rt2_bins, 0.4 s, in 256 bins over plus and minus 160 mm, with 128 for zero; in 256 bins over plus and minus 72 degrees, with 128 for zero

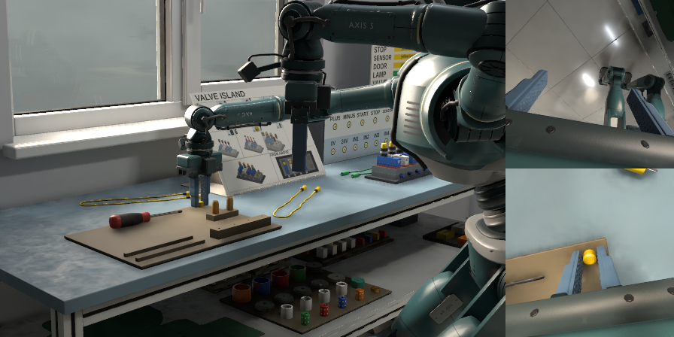R 601 -235 22, 0 1 -100, -64 -77 0, 21. L 348 370 259, 0 0 -100, 0 -100 0, 110. Base. Camera 330 1498 475, 8 -98 -21, -100 -8 1

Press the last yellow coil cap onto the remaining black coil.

0 128 128 134 128 128 128 255 128 128 128 128 128 128 0 128 128 128
